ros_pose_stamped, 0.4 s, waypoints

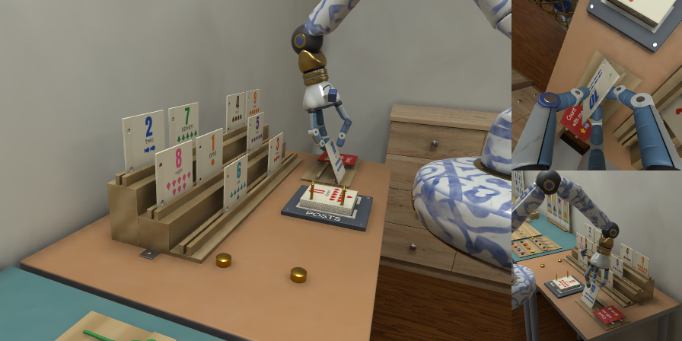R 418 -186 91, -33 1 -94, 94 0 -33, 25, tips 0 -21 147, 18 10 146, -17 10 146. Base. Camera 277 701 301, 34 -89 -31, -93 -37 5
pose: {position: {x: 0.4183, y: -0.1864, z: 0.0912}, orientation: {x: -0.696, y: -0.698, z: 0.115, w: 0.121}}
gripper: {position: 0.0249}
thumb: {thumb_x: 0.0000, thumb_y: -0.0209, thumb_z: 0.1466}
index: {index_x: 0.0175, index_y: 0.0104, index_z: 0.1465}
middle: {middle_x: -0.0173, middle_y: 0.0103, middle_z: 0.1465}
base: {forward: 0.0000, left: 0.0000, turn_left: 0.000}

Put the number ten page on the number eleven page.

pose: {position: {x: 0.4434, y: -0.1866, z: 0.0546}, orientation: {x: -0.696, y: -0.697, z: 0.121, w: 0.120}}
gripper: {position: 0.0388}
thumb: {thumb_x: 0.0000, thumb_y: -0.0284, thumb_z: 0.1467}
index: {index_x: 0.0247, index_y: 0.0144, index_z: 0.1466}
middle: {middle_x: -0.0253, middle_y: 0.0142, middle_z: 0.1465}
base: {forward: 0.0000, left: -0.0002, turn_left: 0.000}
